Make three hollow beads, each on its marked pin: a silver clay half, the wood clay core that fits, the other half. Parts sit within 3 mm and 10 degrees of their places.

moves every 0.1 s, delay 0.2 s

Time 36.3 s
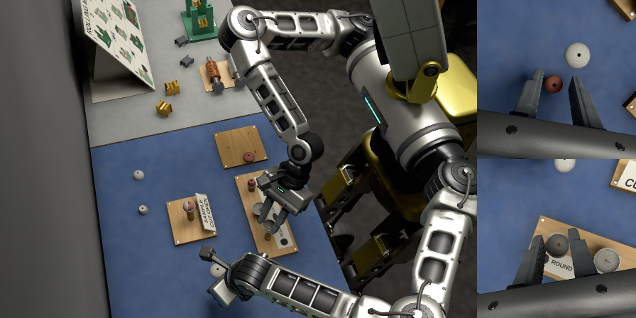C555 R518763385466587464428500569028e504685462 L491775356470591529569500572032e570704308

R500515500 L500507500501500500497
R500517500 L500503500500500500496
R500516500
R500511501 L500500500500500500497
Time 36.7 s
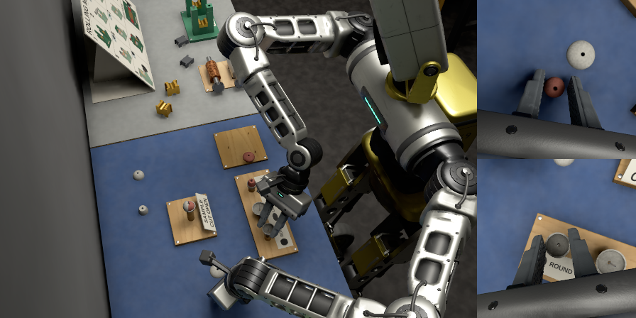C555 R518769385466587464428500569028e503689460 L491777356470591529569500572028e569706308

R500505501
R500502500 L500500500500500500497
hold
hold
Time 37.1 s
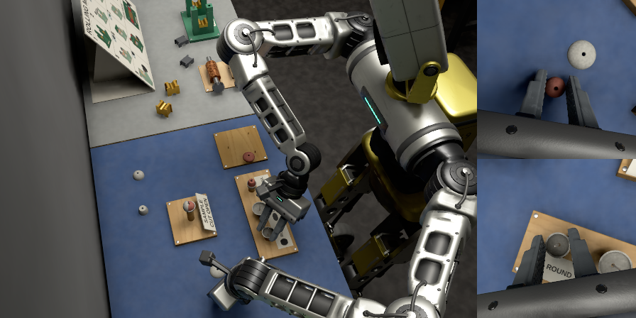C555 R518771385466587464428500569029e503692460 L491777356470591529569500572023e569706309

hold
R500500500500500500513
hold
hold
hold
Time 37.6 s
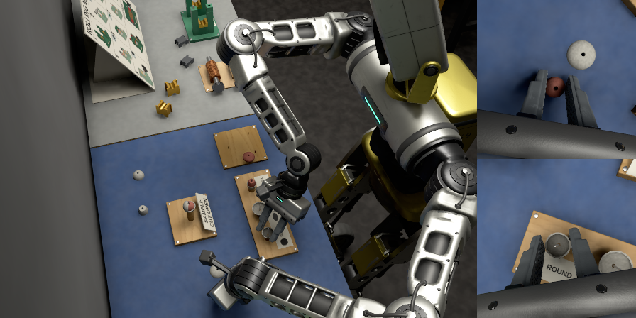C555 R518771385466587464428500569041e503692460 L491777356470591529569500572023e569706309

R500496500
R500490500e502490501
R500481500
R499471500
R490466503500499500497 L500496500
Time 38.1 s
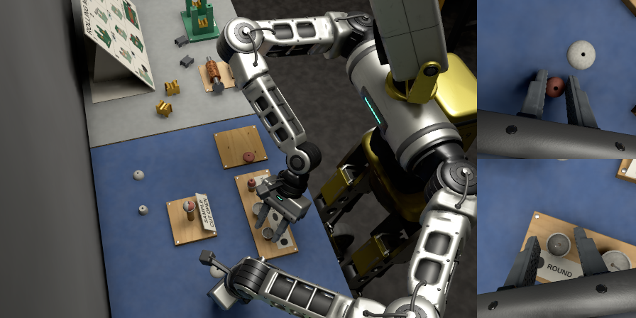C555 R518767385466587464428500569041e503688461 L491777356470591529569500572023e569705309

R476468506 L501489500
R463474509501498499500 L503478504e506486498
R455481511501497499497e497493534 L508466511
R451488513501497499500e497498530 L516463521
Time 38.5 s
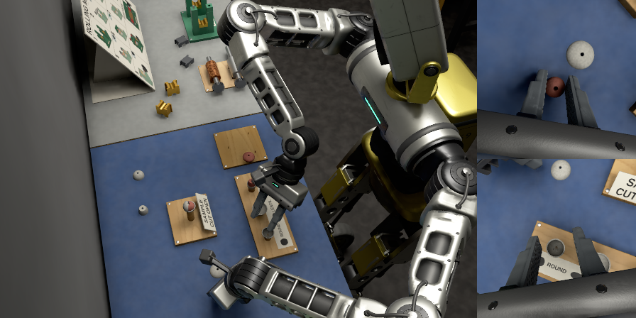C555 R509754387467587464427500568038e503682471 L492773356470591529569500572023e570703308

R449493513501497500497 L525468531
R449497513502497499500 L531479538
R449499513502497499500 L533487542
R449502513501497500500 L533495542
